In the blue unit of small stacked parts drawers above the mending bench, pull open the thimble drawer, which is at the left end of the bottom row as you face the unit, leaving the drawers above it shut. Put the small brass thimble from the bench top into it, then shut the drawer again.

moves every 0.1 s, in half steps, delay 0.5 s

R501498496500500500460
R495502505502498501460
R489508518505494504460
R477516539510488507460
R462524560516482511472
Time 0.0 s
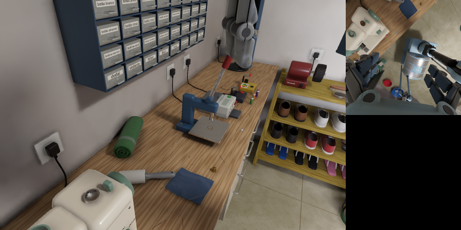C533 R536519305500600499599500512120

R451530580520478512500
R448534589523476515500
R447536593525474515500
R446536595524472517500
R445536595524472517500
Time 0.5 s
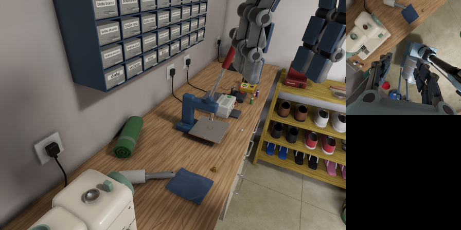C533 R532522313495600505598504520056

R445534595524474517500
R443534594525474515500
R445534595525474515500
R445534595524474517500
R445534595524474517500
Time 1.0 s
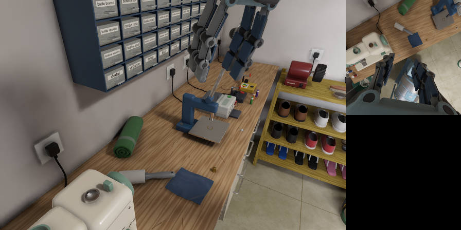C533 R519531336481596519591510541054

R445536595525474515500
R445536595525474515500
R445534595524474517500
R445534595524474517500
R446534589522474517500
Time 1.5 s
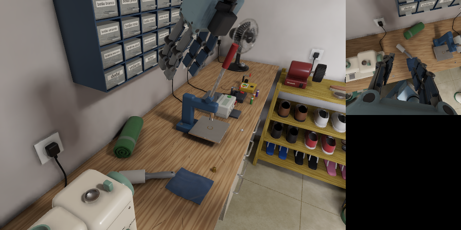C533 R504541364460586532576511565054

R449532585523476515500
R460524570520480512500
R470516548514486508500
R483508524507492506500
R492502508503498503500
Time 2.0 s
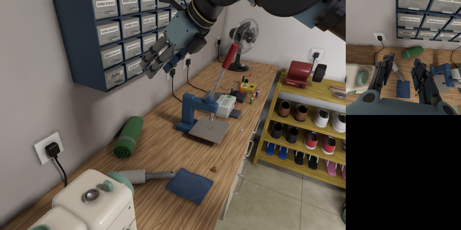C533 R491550387443574536559506581054

hold
hold
hold
hold
hold
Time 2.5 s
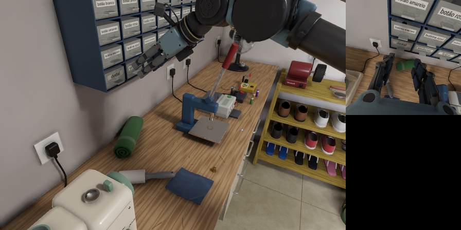C533 R483555401432564536547500588054

R500498494
R498496491
hold
R499498496
hold
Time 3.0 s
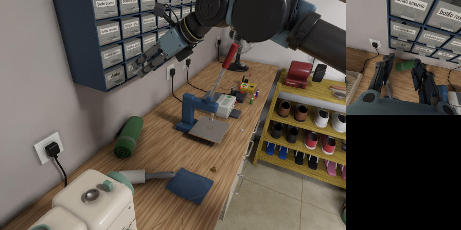C533 R483555401432564536547500588054

R499500498
R492506500
R481516501
R463530504
R450542509
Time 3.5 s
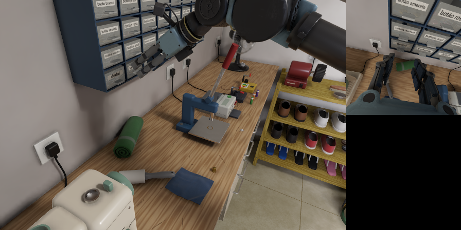C533 R483555400432564536547500588054

R438554514
R436556513
R444548515
R459536513
R475522509
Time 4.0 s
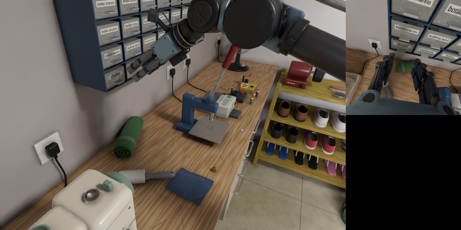C533 R478560401432564537548500588054

R484514504
hold
R497500497
R499498496498500499472
hold
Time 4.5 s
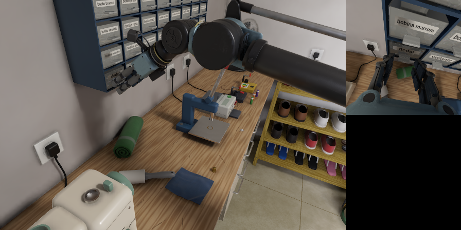C533 R464573406433564537547500588054

hold
hold
hold
hold
R499498498502498501494
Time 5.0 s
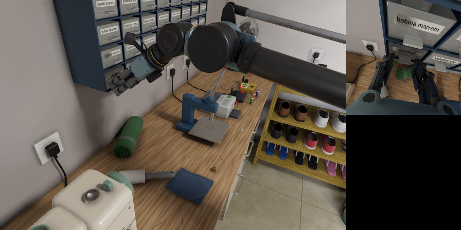C533 R463574407433565536547501588039

hold
hold
hold
hold
R511498491
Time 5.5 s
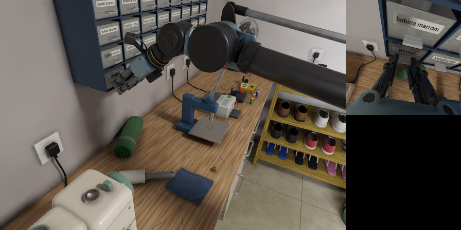C533 R463574407433565536547500588031

R523498486
R538498475
R547498472
R557498466
R557498466
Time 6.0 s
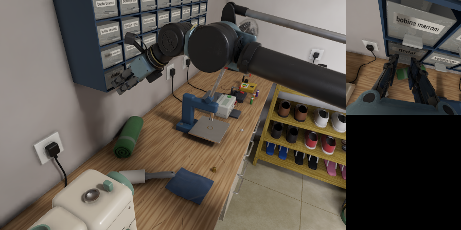C533 R463574407433564536547500588031

R557498466
R552498469
R543498473
R531498479
R516498488
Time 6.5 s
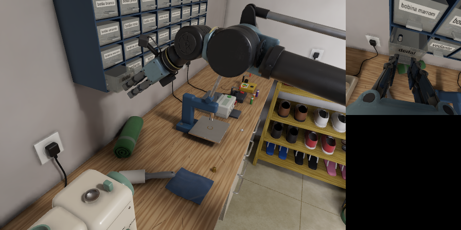C533 R474574401432564536547500588031

hold
R499498496
hold
R499498496501500498513
hold
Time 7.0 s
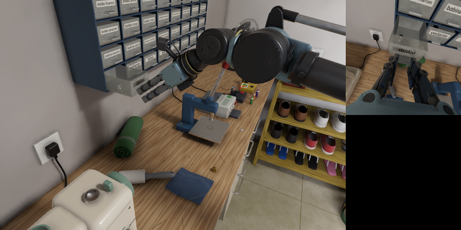C533 R485574395432564536547500588031

hold
hold
R501498496
R511500491
R527506485
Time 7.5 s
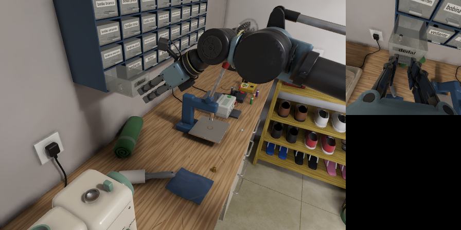C533 R485574395433564536547500588044

R550516479498500499500
R567530477499500498500
R576546488498500493500
R578562503496500491500
R578572511493500490500
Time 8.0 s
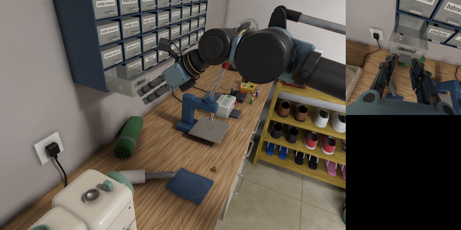C533 R487574394433564536547500588044

R577574513493500488500
R575574515493500488500
R577574515496502486500
R577572515496502486500
R577572515495500488500
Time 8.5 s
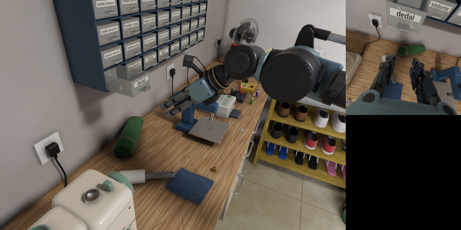C533 R505585392435568534547500588044

R575576515493500488500
R571578514495500488500
R561584513495502488500
R549590510496502491500
R534590505498502493500
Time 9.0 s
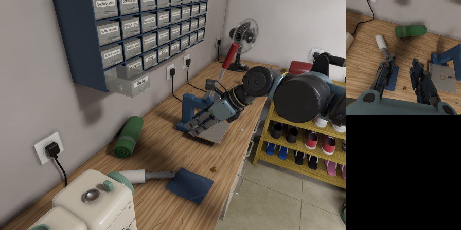C533 R527607397442576530547500588044

R522582502499500496500
R510562501499500496500
R502542499
R501520496
hold
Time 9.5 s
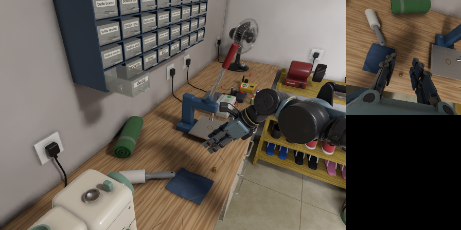C533 R541630400448581527547501588044

hold
hold
hold
hold
R500496500
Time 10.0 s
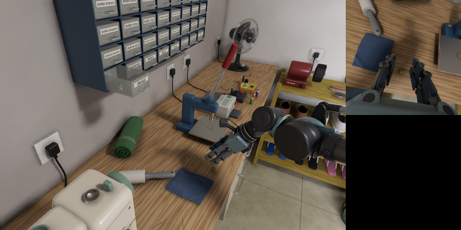C533 R543640400449582527547500588044

hold
hold
hold
R501508498
R501520498
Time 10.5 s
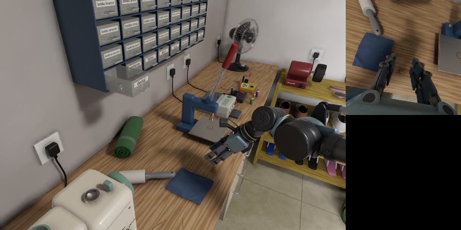C533 R543640400449582527547500588044

R502536501
R502544501
R502544499
R502536499
R502524499
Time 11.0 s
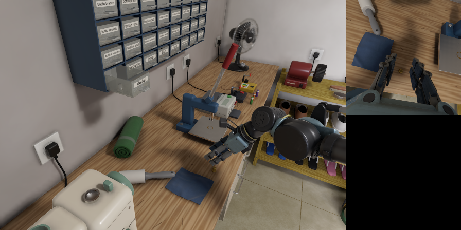C533 R543642401449582527547500588044

R501516498
hold
hold
hold
R501498498500500500467
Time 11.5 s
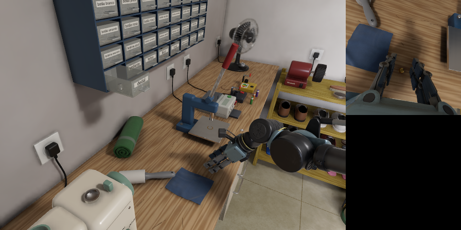C533 R543652401449582527547500588044

hold
hold
hold
hold
hold
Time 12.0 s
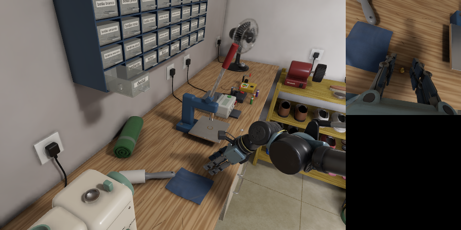C533 R543653401449582527547500588044

R499490498500500500496
R499476498
R499452498
R497428497
R488408497
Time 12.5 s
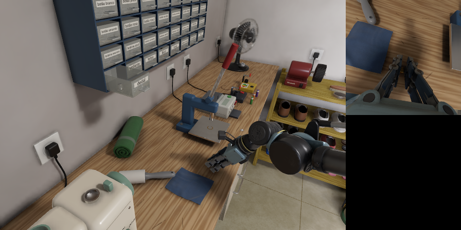C533 R543653401449582527547500588014

R477398494
R465396492
R453398489
R445400489
R443400490
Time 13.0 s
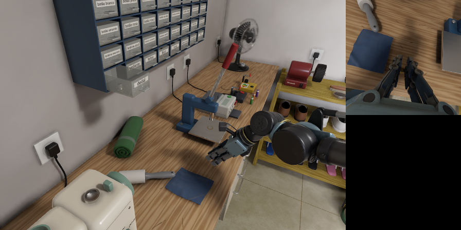C533 R543642401450582527547500588014

R443402490
R443402490
R441402488
R441402488
R441402488
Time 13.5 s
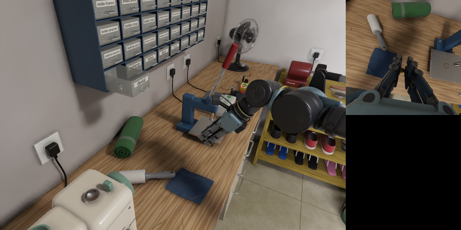C533 R531614399450582527547500588014

R443404488
R443404490
R441402490
R441402490
R441402488
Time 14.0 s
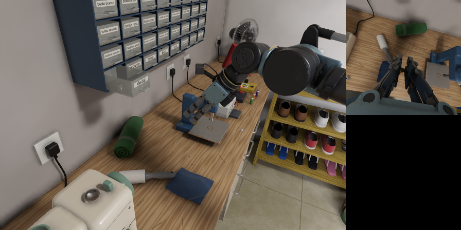C533 R518592398450582527547500588014

R438406491
R433410496
R422428505
R410452518
R404478531
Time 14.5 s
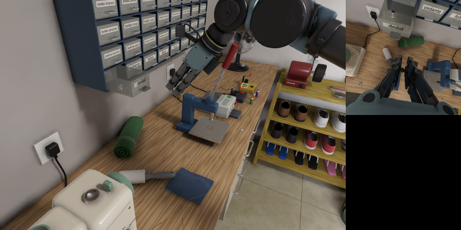C533 R502564395450582527547500588014

R409500537
R425510531
R448510523
R470506512
hold
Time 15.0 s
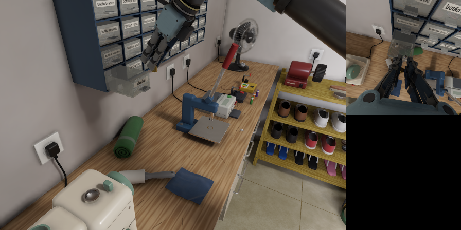C533 R482549399450583526547500588014

hold
hold
hold
R499512498
R496528499
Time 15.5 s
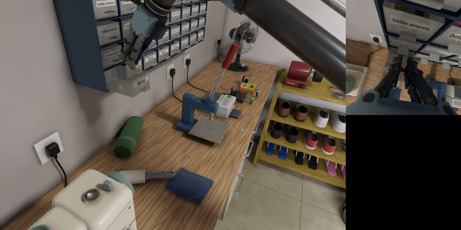C533 R470551405450582526547500588014

R494544500
R494550500
R494548500
R494538498
R497526497
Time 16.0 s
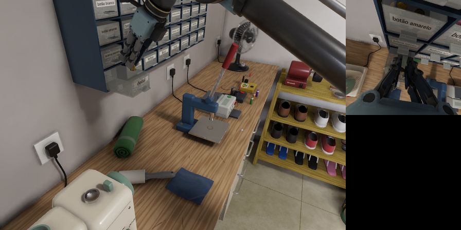C533 R470554405449582527547500588014

R499516498
R499508498
hold
hold
R501496496502500501500
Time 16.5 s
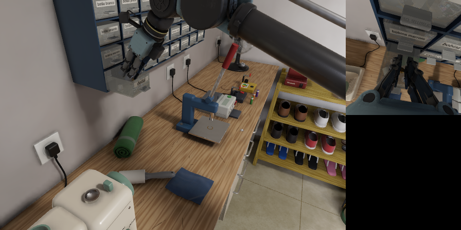C533 R468565406449582527547500588014

hold
hold
R499500498501500498510
R501498498501500498508
hold
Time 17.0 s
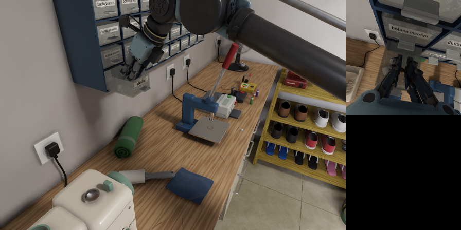C533 R468566406449582527547500588014

R501498496
R499496496
R501484496
R504468495
R506446493
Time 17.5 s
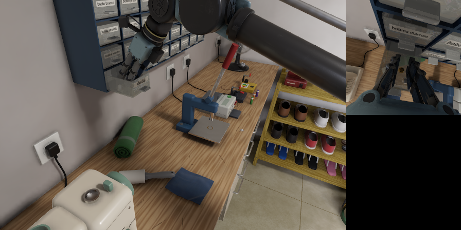C533 R468566406450582527547499588023

R508432492
R513440489
R521458485501500502500
R537484471503500505500
R554506461502500507500
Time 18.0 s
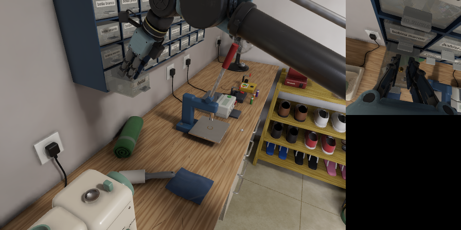C533 R469562406450582527547499588022

R565524454504500507500
R564534456504500507500
R550546464503500505500
R531556478501502504500
R508546492501502502500
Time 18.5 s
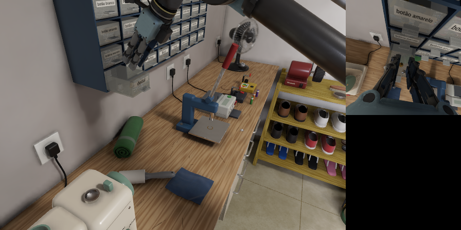C533 R475552401448581528547500588022

R496528499
R484512506
R479504509
R472498511
R465498513
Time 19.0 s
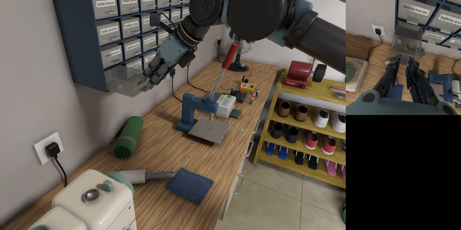C533 R488564394443577531548500588022

R452498522
R440498529
R433498533
R433498531
R445500524
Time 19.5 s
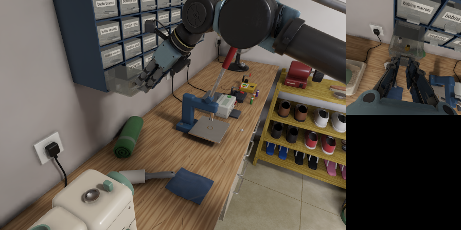C533 R483566396444577531548500588022

R460500516
R477498508
R486498504
R494498500
R494498500
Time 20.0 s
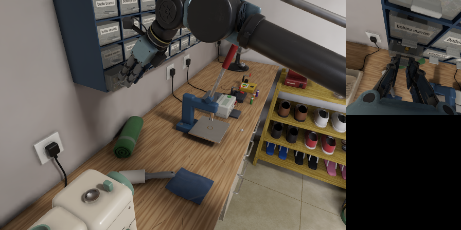C533 R466566405444577530548500588022

R494498500
R494498500
hold
R494498500501500502500
hold
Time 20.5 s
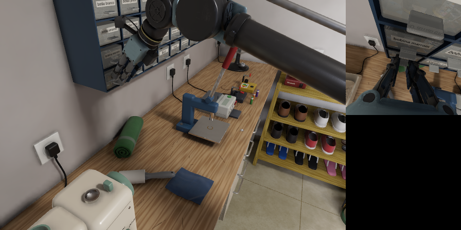C533 R463566407444577531548500588022

hold
R504496495
R516490488501500502540
R540484476500500500540
R557478466500500500540
R565476462500500500540
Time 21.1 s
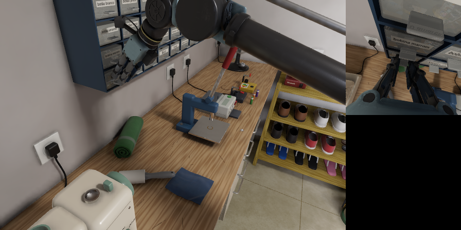C533 R463566407444577530547500588022

R562476463500500500536
R548482470
R533488478
R516494488
hold
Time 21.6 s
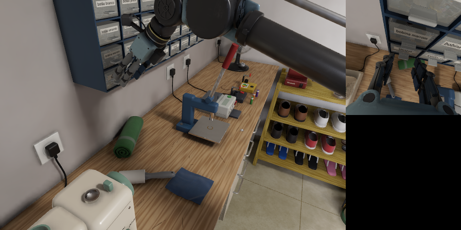C533 R471563402443577530547500588068

hold
hold
hold
hold
hold
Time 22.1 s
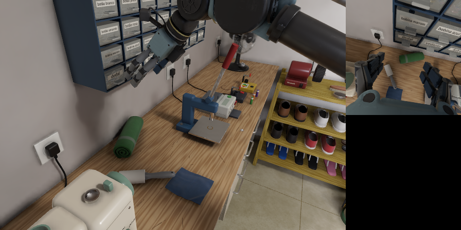C533 R481560397443577530547500588100

hold
hold
hold
hold
hold
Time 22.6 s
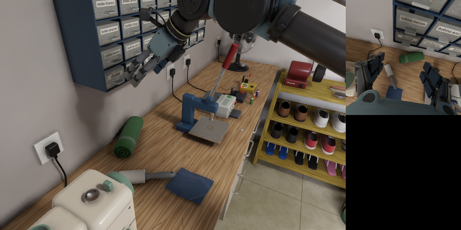C533 R481560397443577530547500588100

hold
hold
hold
hold
hold
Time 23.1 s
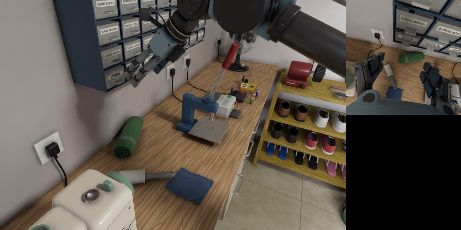C533 R481560397443577530547500588100

done
